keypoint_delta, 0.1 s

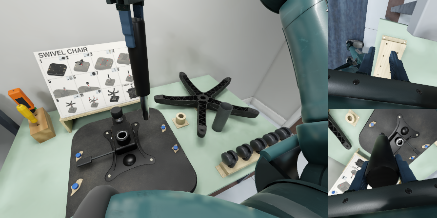R -71 108 371, 0 100 0, -27 0 -96, 50. L -501 429 -108, 0 100 0, -38 0 92, 30. Base. Head -22 44. Camera 589, 0 69 72, 100 0 0

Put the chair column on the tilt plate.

R466491470498500492500500512 L500500500500500499500500499 B500500500 E501500
